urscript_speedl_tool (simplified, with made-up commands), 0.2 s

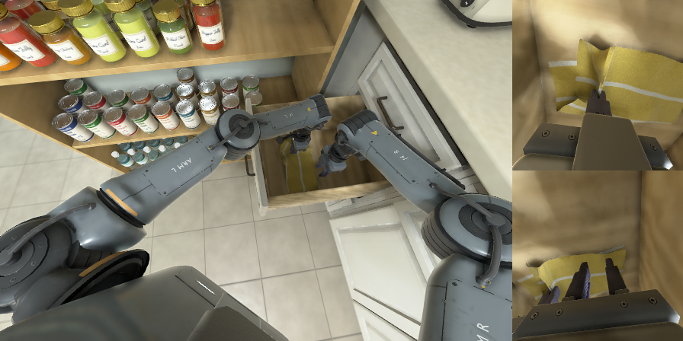R 272 659 257, -7 100 -7, 13 -6 -99, 31. L 175 707 374, 0 100 -1, 12 -1 -99, 2. Base. Head 31 69. Camera 1184, 0 93 36, 100 0 0

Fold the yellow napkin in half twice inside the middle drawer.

right: speedl(in_tool([0.000, 0.000, 0.000, 0.00, 0.00, 0.00]), a=5)
right: rq_move(172)
left: speedl(in_tool([-0.032, -0.002, -0.058, 0.01, -0.04, 0.00]), a=5)
left: rq_move(252)
set_base([0.000, 0.000, 0.00])
set_head([0.00, 0.00])
